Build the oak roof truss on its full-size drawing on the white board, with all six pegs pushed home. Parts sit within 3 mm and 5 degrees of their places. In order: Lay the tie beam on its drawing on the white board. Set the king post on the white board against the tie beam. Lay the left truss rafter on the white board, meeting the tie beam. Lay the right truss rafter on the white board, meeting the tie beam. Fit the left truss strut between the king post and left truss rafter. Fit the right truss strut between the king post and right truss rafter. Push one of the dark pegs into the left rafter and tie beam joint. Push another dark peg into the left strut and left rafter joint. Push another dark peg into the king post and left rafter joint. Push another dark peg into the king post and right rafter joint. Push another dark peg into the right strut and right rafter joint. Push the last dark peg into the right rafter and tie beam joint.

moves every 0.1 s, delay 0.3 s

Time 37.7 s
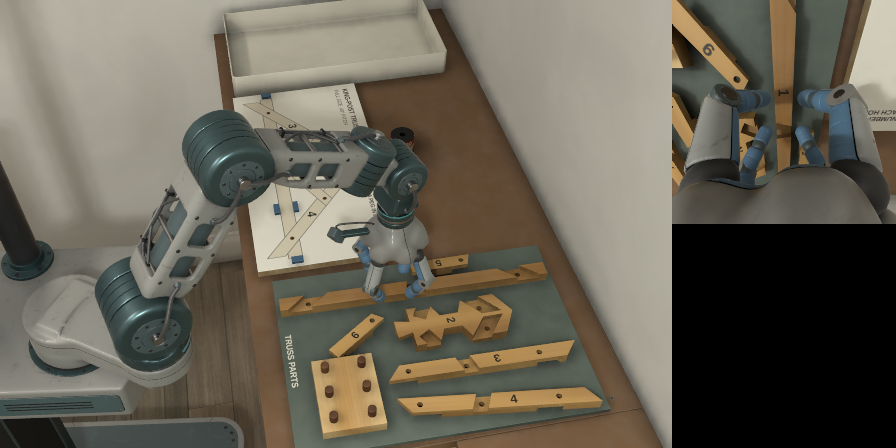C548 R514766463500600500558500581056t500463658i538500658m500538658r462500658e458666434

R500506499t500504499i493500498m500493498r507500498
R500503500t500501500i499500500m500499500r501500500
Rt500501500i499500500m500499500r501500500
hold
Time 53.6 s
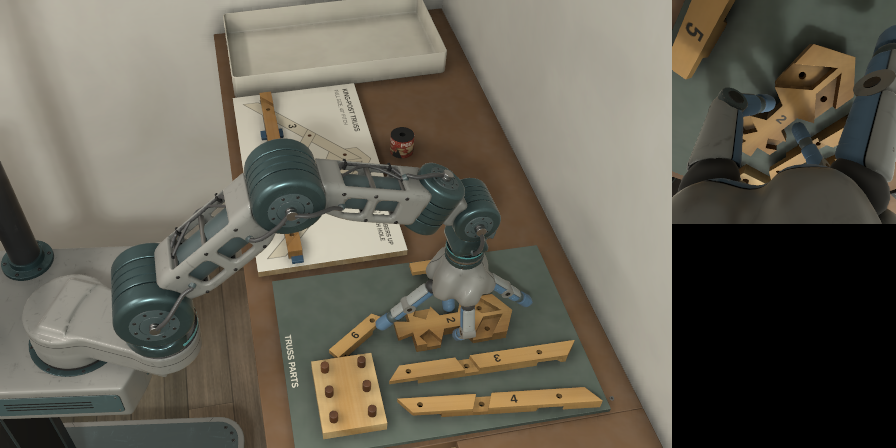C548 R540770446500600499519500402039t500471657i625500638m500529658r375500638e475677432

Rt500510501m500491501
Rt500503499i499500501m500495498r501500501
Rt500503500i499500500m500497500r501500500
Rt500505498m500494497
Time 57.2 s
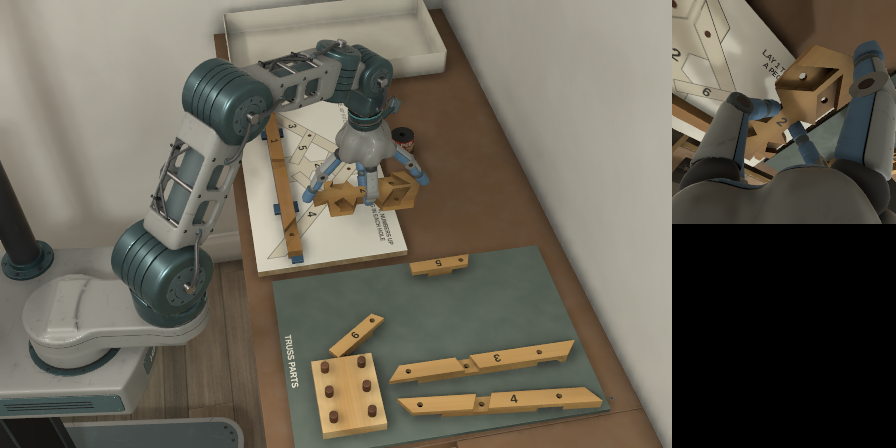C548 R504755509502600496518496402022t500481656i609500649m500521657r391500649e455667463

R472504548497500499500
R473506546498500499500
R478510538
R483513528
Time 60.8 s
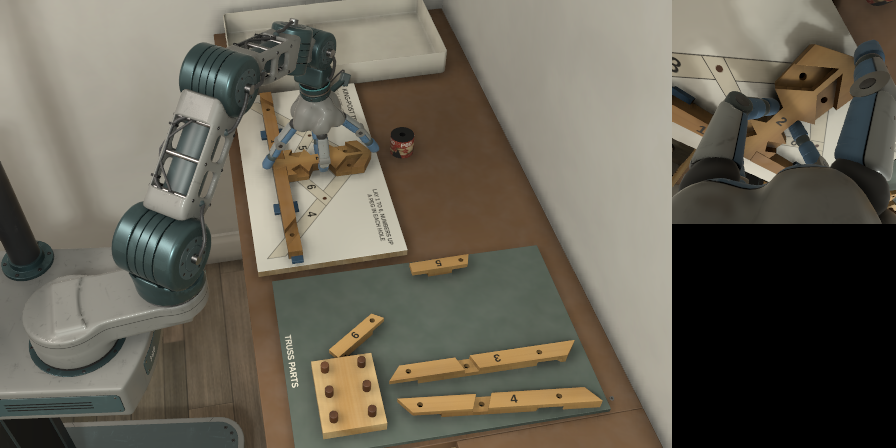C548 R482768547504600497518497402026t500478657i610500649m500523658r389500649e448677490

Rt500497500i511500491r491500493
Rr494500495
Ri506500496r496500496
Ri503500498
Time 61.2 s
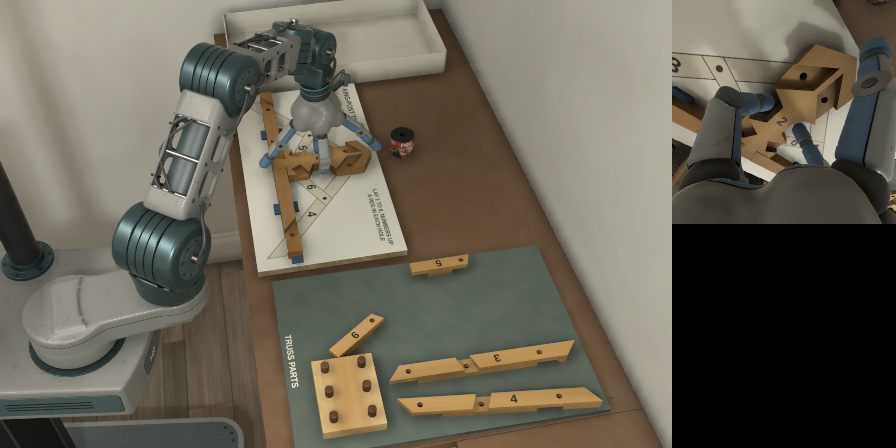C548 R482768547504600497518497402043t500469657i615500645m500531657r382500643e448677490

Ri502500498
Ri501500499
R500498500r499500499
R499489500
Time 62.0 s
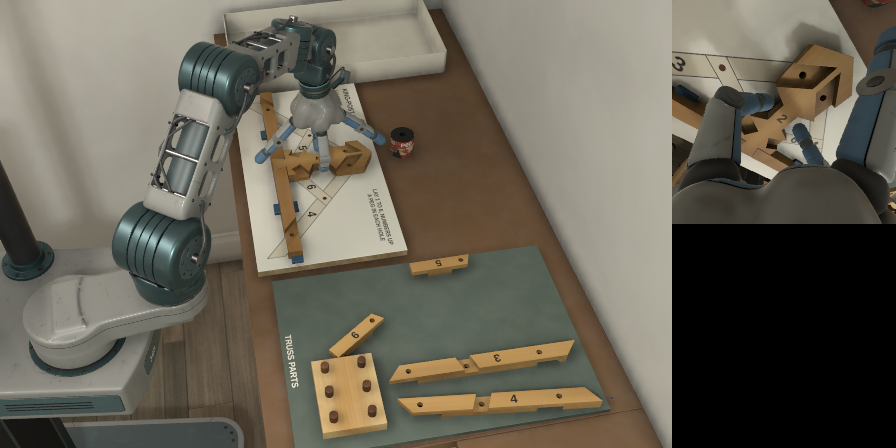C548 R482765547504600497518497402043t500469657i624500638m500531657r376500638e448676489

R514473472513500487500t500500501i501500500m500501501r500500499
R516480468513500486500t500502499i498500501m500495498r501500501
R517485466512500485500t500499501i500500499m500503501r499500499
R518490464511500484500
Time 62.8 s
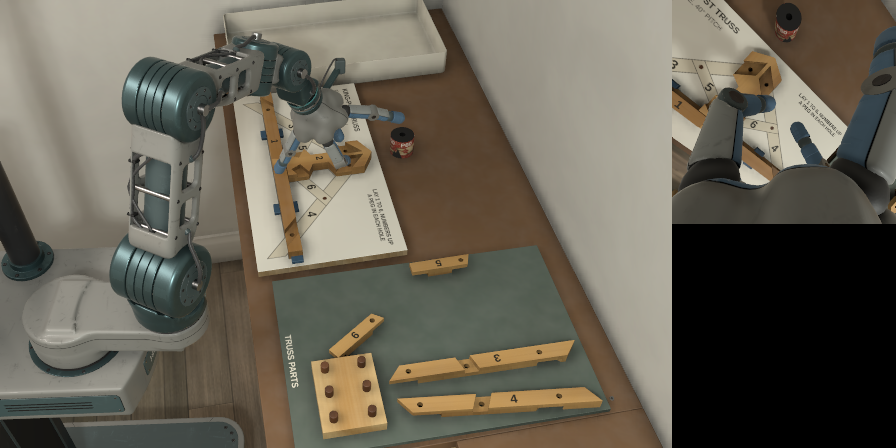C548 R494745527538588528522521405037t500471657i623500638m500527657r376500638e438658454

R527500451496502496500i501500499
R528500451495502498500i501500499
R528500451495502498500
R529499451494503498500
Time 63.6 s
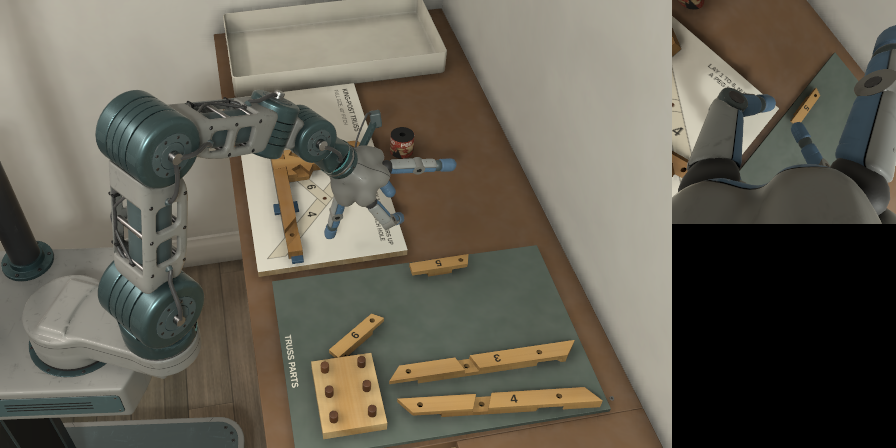C548 R517743486554582522521512403038t500471657i624500638m500528657r376500638e435655431

R528502452494503498500
R528503452494502502500e515505488
R527504454494502507500
R525505458494502513500
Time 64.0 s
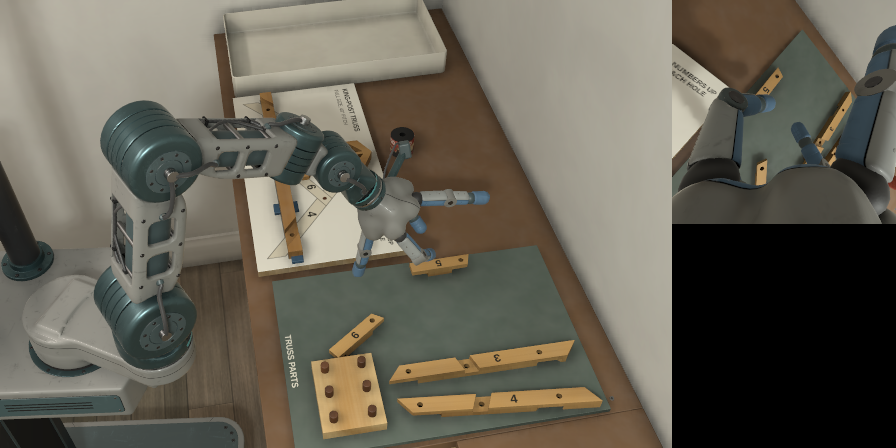C548 R529744465557581513518503402038t500471657i624500638m500528657r376500638e437656426

R523506465495501517500
R522508467496500519500
R522510466497501519500
R521515468497501519500
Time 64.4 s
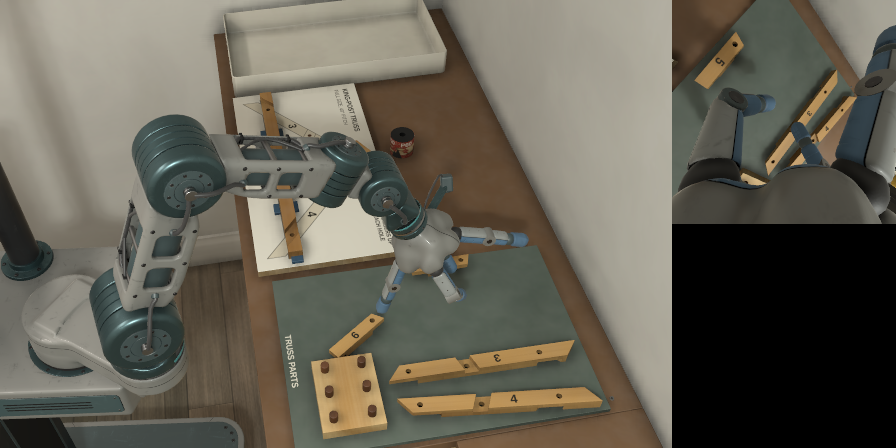C548 R539746446546589504516497401038t500471657i624500638m500528657r376500638e445658422

R519519471498500519500
R515522476499500517500
R511523483500501514500
R506520492500501509500
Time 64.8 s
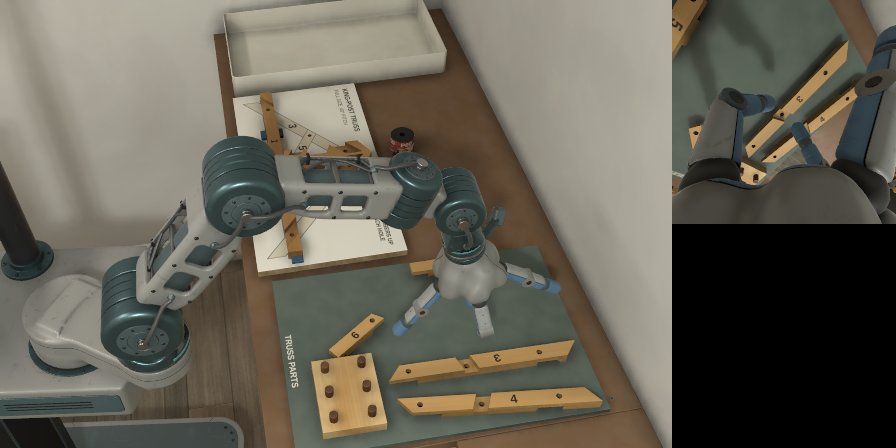C548 R546750434522598500516497401038t500471657i624500638m500528657r376500638e463667422

R503515497500500504500
R501509499
R500506500
hold
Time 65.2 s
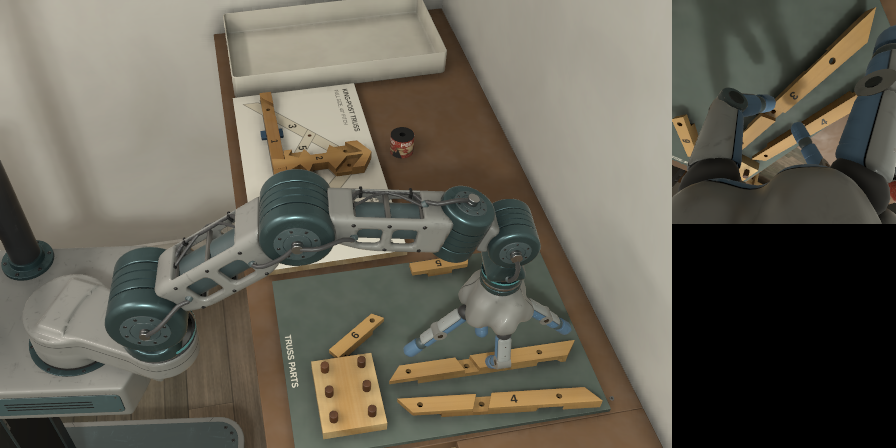C548 R551761426500600500516500401038t500471657i624500638m500528657r376500638e479681422

hold
hold
hold
R500505499
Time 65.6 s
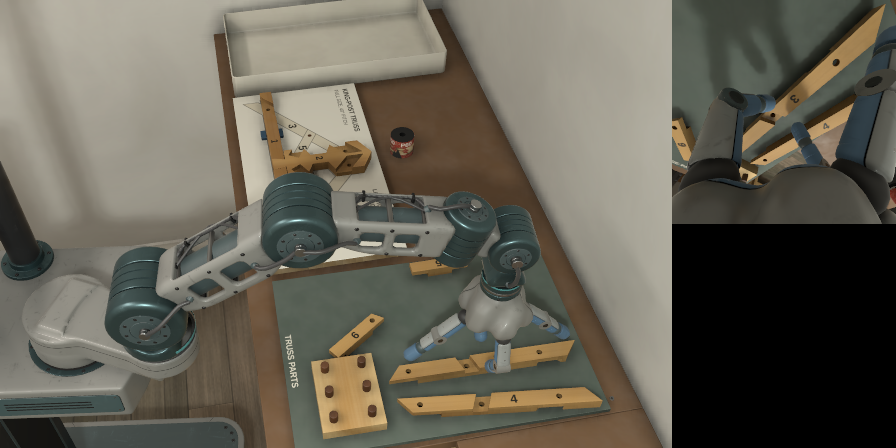C548 R551763426500600500516500401038t500471657i624500638m500528657r376500638e480683422

R500510499
R500514500
R500514500
R500512500
R500509500
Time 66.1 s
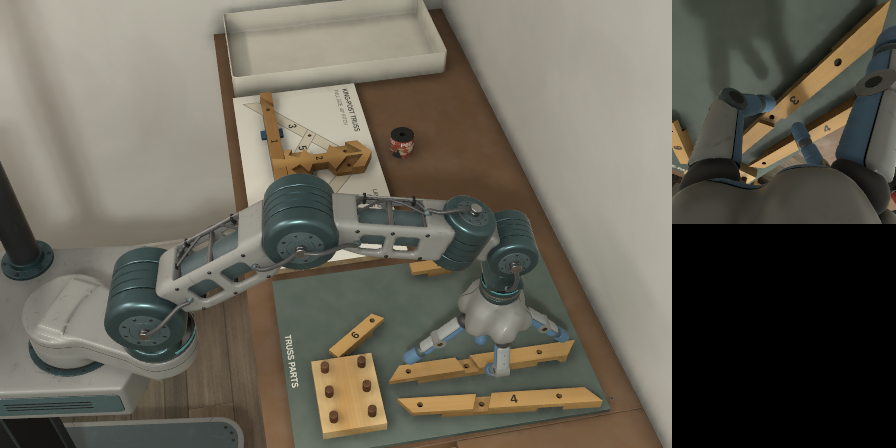C548 R551765426500600500516500401038t500471657i624500638m500528657r376500638e480683422

R500506500t500504498i498500501m500495498r501500501
R500503500t500501500i500500499m500501500r501500500
R500501500t500504499i499500501m500494498r501500501
Rt500506498i497500503m500490496r504500504
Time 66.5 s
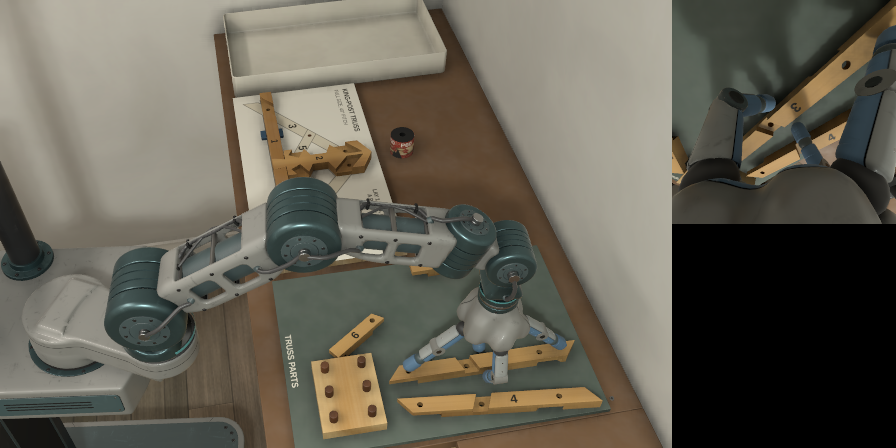C548 R551770426500600500516500401038t500471657i624500638m500528657r376500638e481685422

Rt500508501i501500500m500492501r499500499
Rt500502500i501500500m500498500r501500500
Rt500507496i497500503m500490495r501500501
Rt500514490i494500505m500477485r506500505
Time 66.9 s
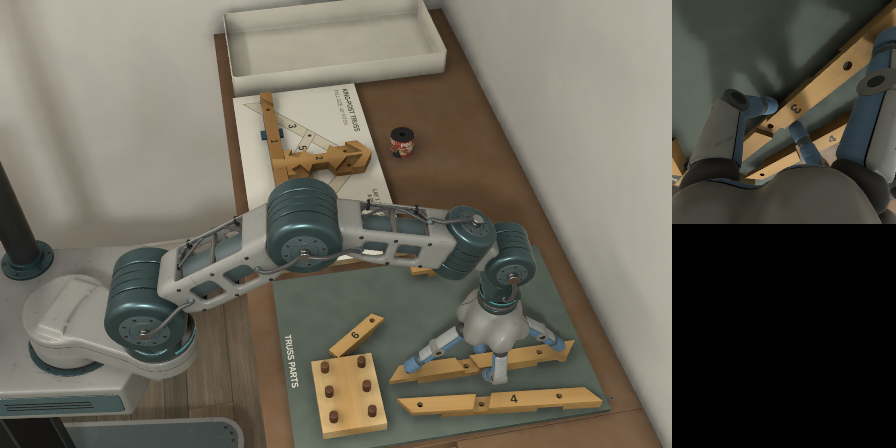C548 R551771426500600500516500401025t500477656i622500640m500521655r378500640e481685422

R500499500t500516490i493500506m500474483r507500505
R500497500t500517492i493500505m500475485r507500505
R500492500t500516492i493500505r507500505
R500488500i493500505r507500505
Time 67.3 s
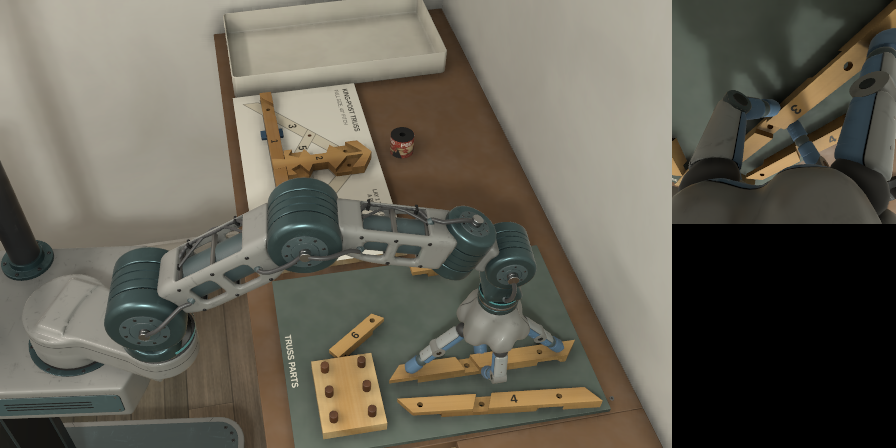C548 R551771426500600500516500401020t500480655i619500642m500519654r380500642e481685422

R500484500i493500505
R500480500
R500481500
R499485500i493500505m500474484r507500505
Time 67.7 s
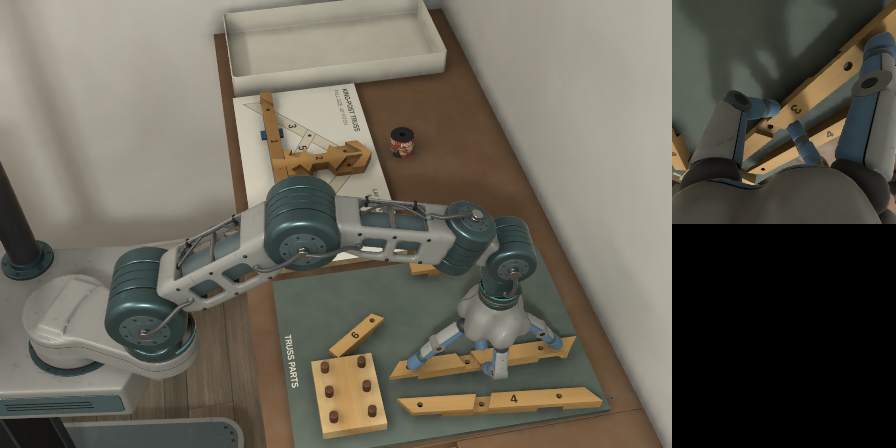C548 R551768426500600500516500401020t500480655i617500644m500519655r382500643e481684422

R500491500
R500496500
hold
hold
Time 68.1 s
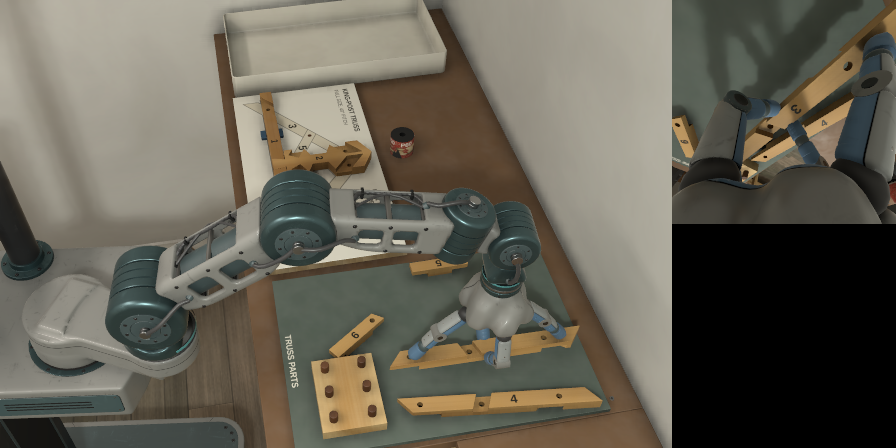C548 R551760426500600500516500401020t500480655i617500644m500519655r383500643e480682422

R495495508500496500500
R490491518500491500500
R484490530500486500500e487488509
R479493538500483501500
R476495542500482501500
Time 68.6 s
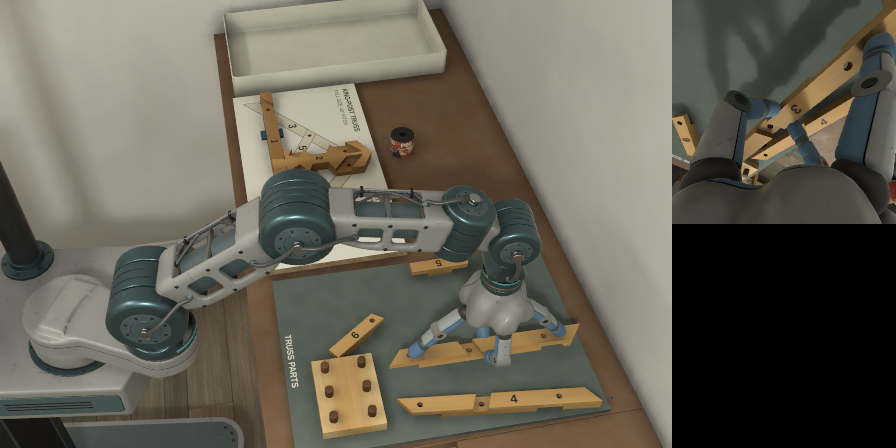C548 R550759427500600500518500402020t500480655i617500644m500519655r383500643e479681423

R476496544500481500500
R476497544500481500500
R476498544500481500500
R476498545501480501500
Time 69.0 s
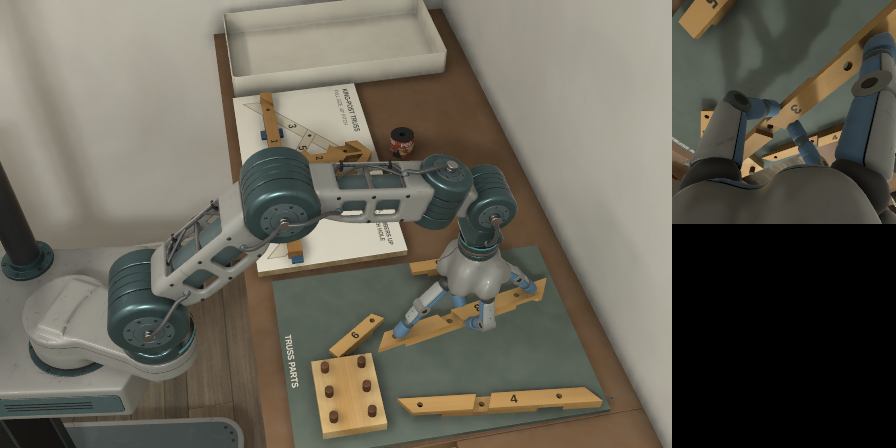C548 R542756442500600500540500408020t500480655i617500644m500519655r383500643e473675428

R476499544501480501500
R476499543500481500500
R476499544500482500500
R476499544500482500500
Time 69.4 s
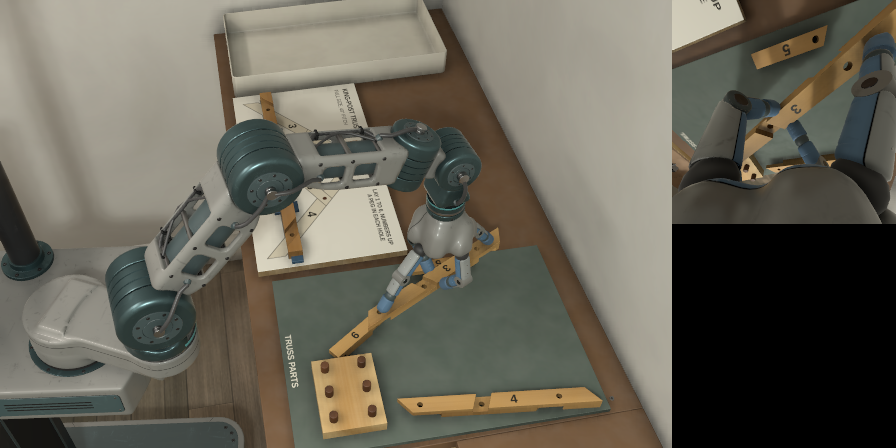C548 R532755461500600500565500424020t500480655i617500644m500519655r383500643e467671436

R476500543500481501500e492501518
R476499543500481501500e493502518
R476499543500481500500e493502521
R476500544500481500500
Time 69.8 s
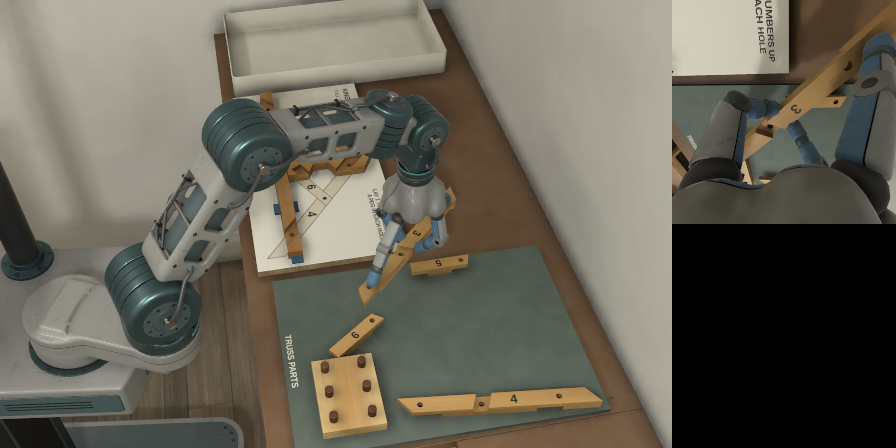C548 R522755479500600500583500444020t500480655i617500644m500519655r383500643e462669444

R476500544499481500500
R476500544499481500500
R476500544499481500500
R477500543499481500500
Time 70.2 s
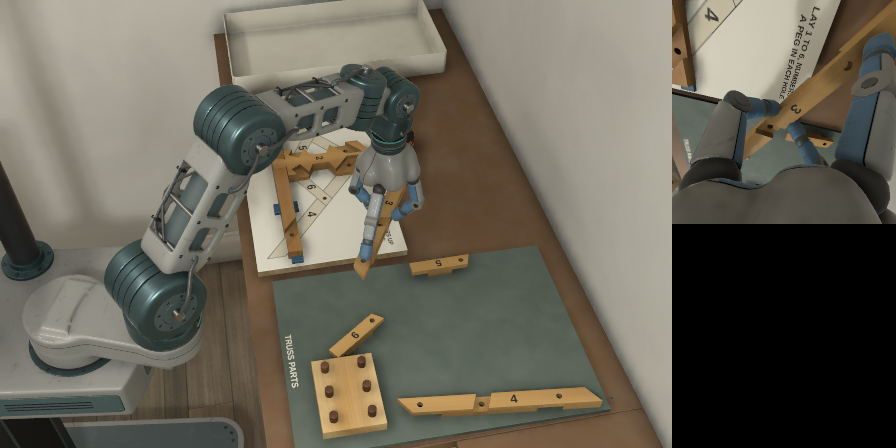C548 R513755495500600499594500466020t500480655i617500644m500519655r383500643e459670453

R477500543498481501500
R476500544498481501500
R476500544498481500500
R476500543499481500500t500515493m500473483
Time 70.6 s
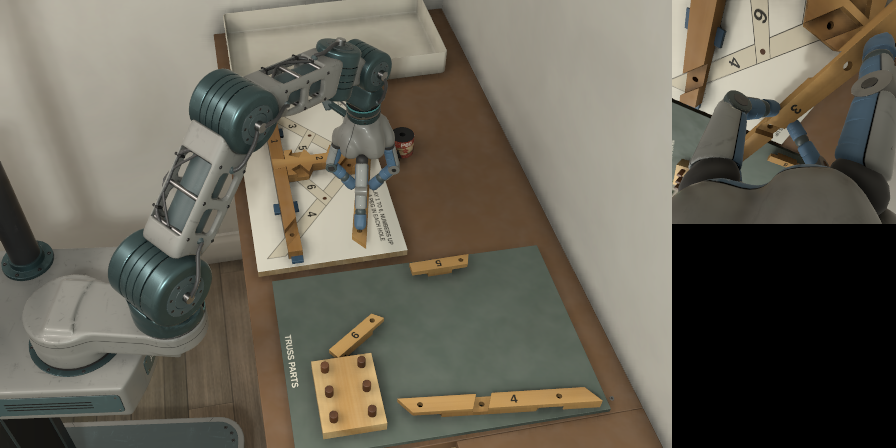C548 R502755516500600497600500498020t500480655i617500644m500519655r383500643e456671465

R476500543499482501500
R476500544499481501500
R476500544499481501500
R476501544499481501500
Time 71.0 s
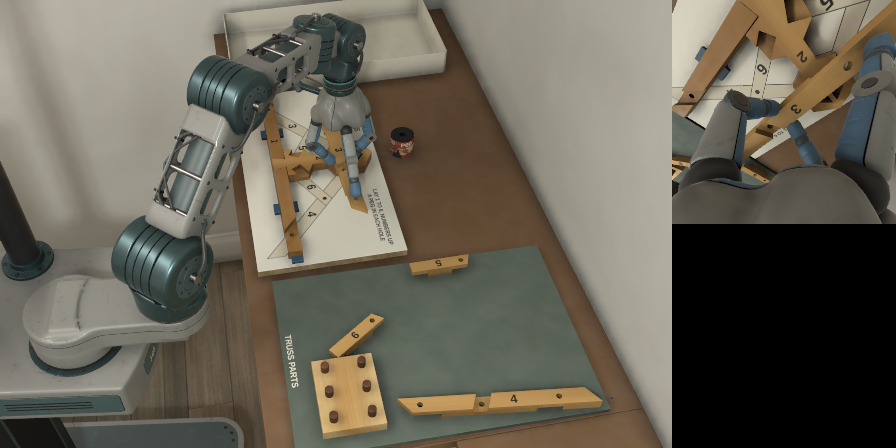C548 R492755535500600495597501526020t500480655i617500644m500519655r383500643e453675479

R476502544498481501500
R476502544499481501500
R476502543499482501500
R479503536500484500500
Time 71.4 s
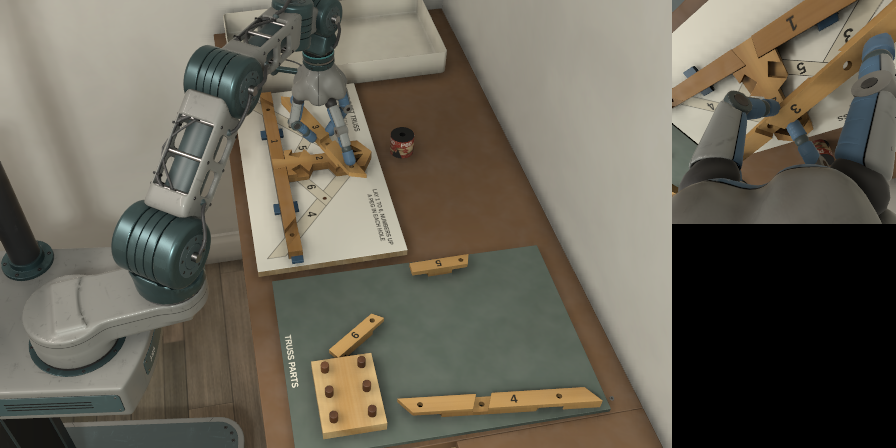C548 R482755554500600493586504552020t500479656i616500644m500518655r383500644e448681495

R482506530500487500500
R491508517500492500500
R497510506
R501508500
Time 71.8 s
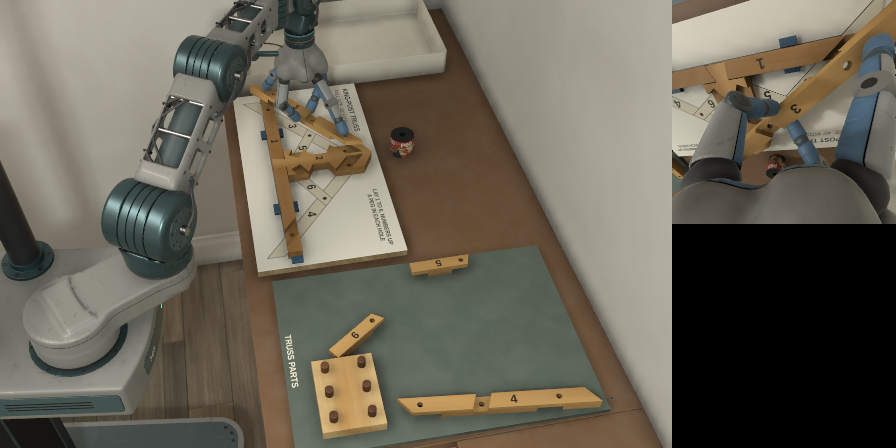C548 R472757571500600491569506572020t500479656i616500645m500518655r383500644e439688513

R501505499
hold
R499501500
hold
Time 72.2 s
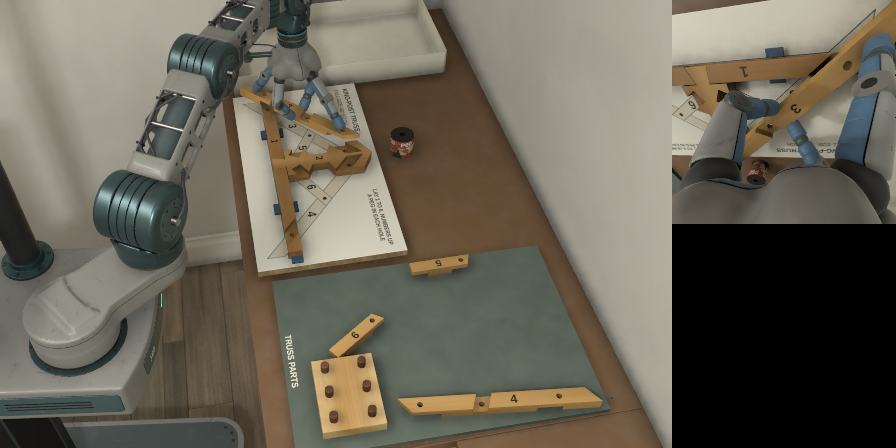C548 R470760576501600491564506577020t500479656i616500645m500518655r383500644e437691518

R501500499
R501500500
hold
hold
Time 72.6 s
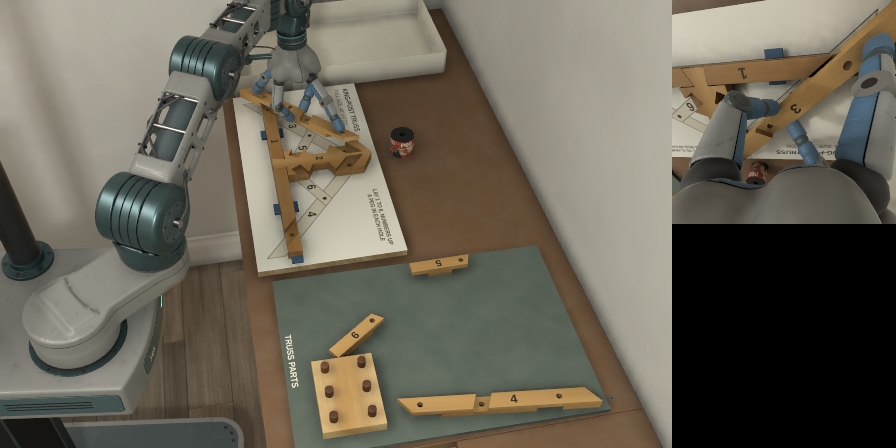C548 R469761576501600491564506577020t500479656i616500645m500518655r383500644e437692518

R500502500500499501500
R500504500
R501503501
R501502502
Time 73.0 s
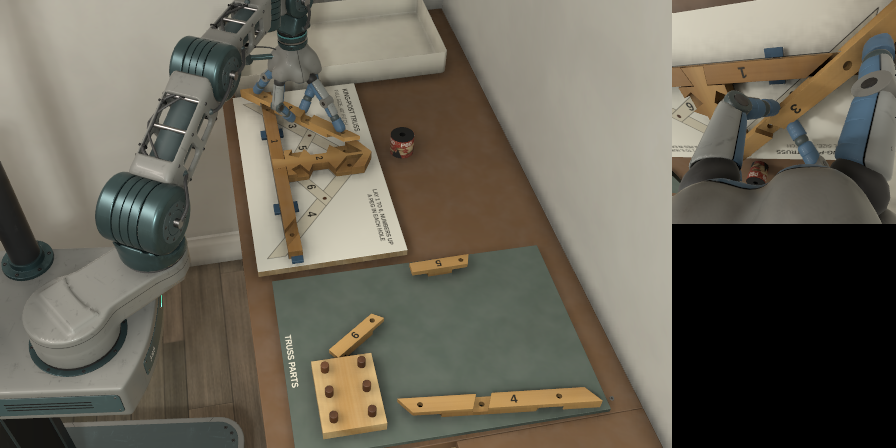C548 R470761576501600491564506577020t500479656i616500645m500518655r383500644e437692518

R502504501502500498500e504505494
R501506499504500497500
R503504496505500497500
R504502495503500498500
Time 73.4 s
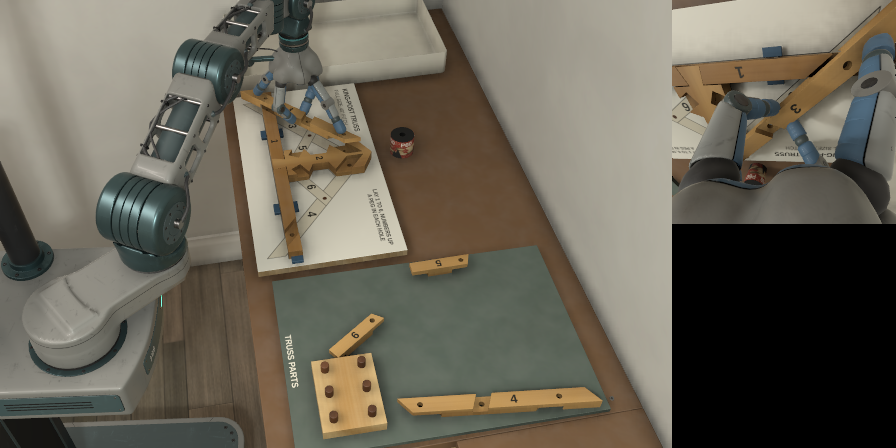C548 R470763576500600491563507577020t500479656i616500645m500518655r383500644e438693518

R502503497503500499500
R501504499503500500500
R500505499505500499500
R498505500505500498500
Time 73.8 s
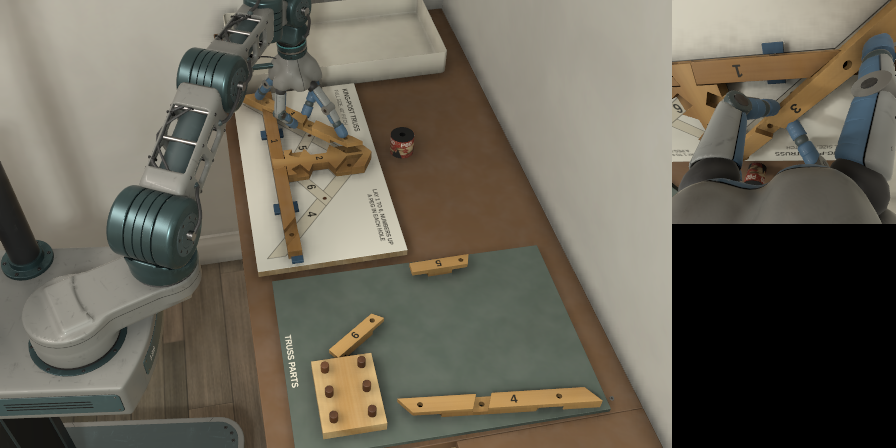C548 R471765575504600497563500578020t500479656i616500645m500518655r383500644e441693512

R497503499504500498500
R498501499502501500500
R499502499499501502500
R501503500497501504500
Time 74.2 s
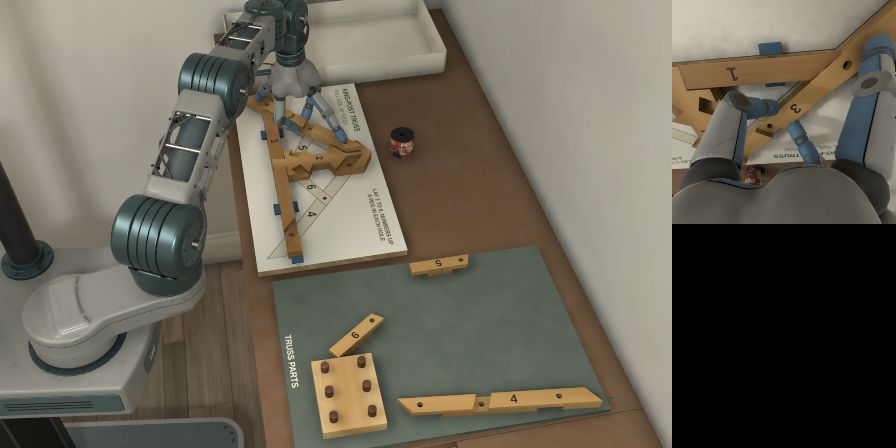C548 R470767575506600503562494578020t500479656i616500645m500518655r383500644e442692507

R502503500497500505500
R503503499498499504500
hold
R500501500500500501500
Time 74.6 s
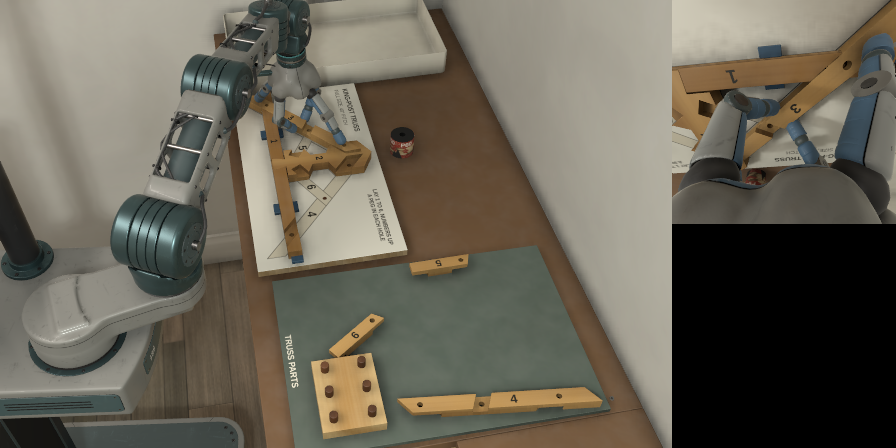C548 R470768575504600502564496577020t500479656i616500645m500518655r383500644e443693507

R500500500
hold
Rt500516492i493500505m500474483r507500505
Rt500508496i496500503m500486492r503500503
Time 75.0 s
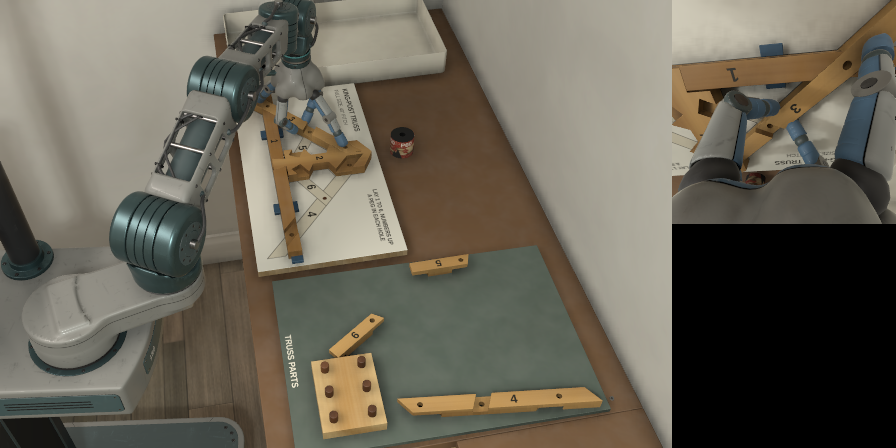C548 R471769575500600500563500577020t500479656i616500645m500518655r383500644e445695508

Rt500499500i501500500m500499500r499500500
Rt500498500i500500499m500502500r501500500
Rt500496500i499500500m500504500r502500501
R500501500t500494500i502500499m500507500r502500501
Rt500493501i505500496m500509501r496500497
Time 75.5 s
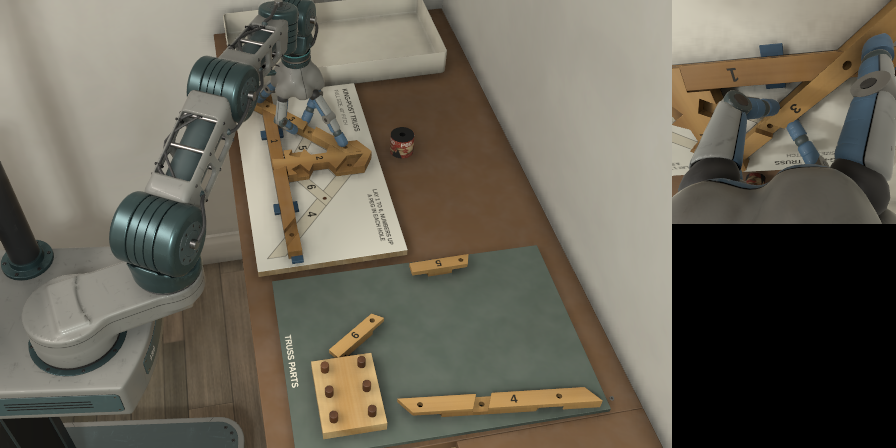C548 R471768575500600500563500577021t500478656i616500645m500519655r383500644e445695508

Ri507500495m500508502
Ri505500495r495500496
Rr495500496
Rr497500497
